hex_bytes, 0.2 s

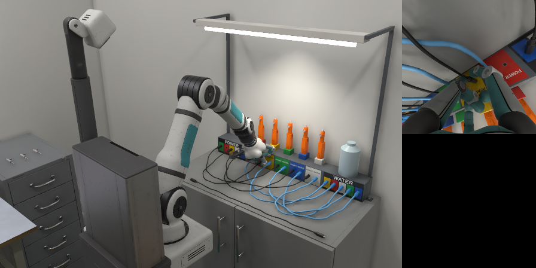R 239 834 1612, 36 85 39, 57 -53 62, 39, tips 0 28 100, 14 -5 146, 16 22 108, -16 22 108, -12 -4 146. Base. Camera 875, -1 39 92, 100 3 0

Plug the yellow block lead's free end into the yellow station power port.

800800800800800800C0F80080080080080080080080080080080080081480B7F6800800800
